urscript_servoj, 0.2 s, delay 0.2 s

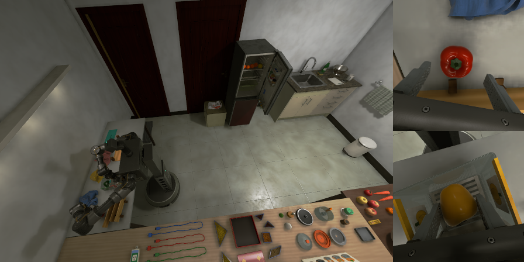R joints 87 -5 -115 103 -58 12 -157, 307 23 56, -38 3 -93, 10 100 0, 58. L joints 101 44 -121 103 -62 1 -61, 522 340 118, 6 -4 -100, -46 -89 0, 90. Torso joints 769. Base. Camera -473 749 1702, -11 -60 -79, -98 21 -3
servoj([1.5225, -0.0848, -2.0144, 1.7970, -1.0052, 0.2181, -2.7452]) # right
rq_move(121) # right
servoj([1.7706, 0.7755, -2.1121, 1.7896, -1.0884, 0.0241, -1.0593]) # left
rq_move(46) # left
set_torso([0.769])
set_base([0.000, 0.000, 0.0000])

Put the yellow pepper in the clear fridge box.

servoj([1.5125, -0.0860, -2.0233, 1.7880, -1.0008, 0.2110, -2.7532]) # right
rq_move(124) # right
set_base([0.000, 0.000, 0.0002])
